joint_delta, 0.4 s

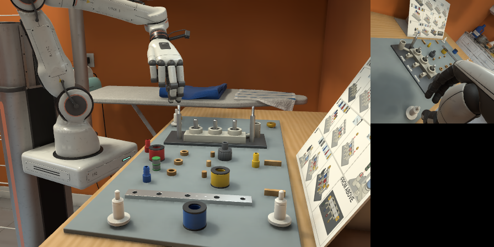R joints -54 -23 128 -70 100 75, 357 162 114, 3 -2 -100, 72 -69 4, 26, tips 21 43 176, 34 90 178, 9 90 178, -14 57 94, -30 55 84. Torso joints 368. Base. Camera 957 -792 320, -48 84 -26, 87 50 -1

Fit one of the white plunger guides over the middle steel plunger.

R507535527522432563501t500500500m500499500r500500499l500500499
